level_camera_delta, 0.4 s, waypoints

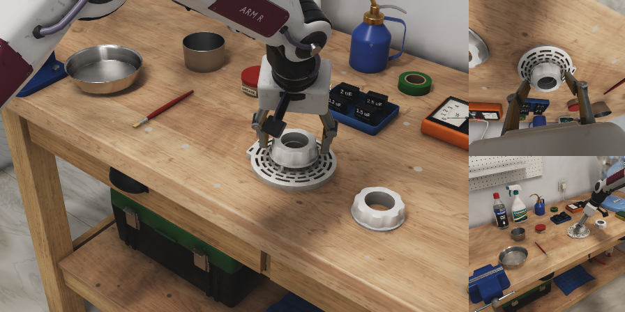R 93 631 893, 7 92 39, -98 0 18, 86. Camera 685, 0 60 80, 100 0 0

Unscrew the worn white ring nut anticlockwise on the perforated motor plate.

R498500502500560500500
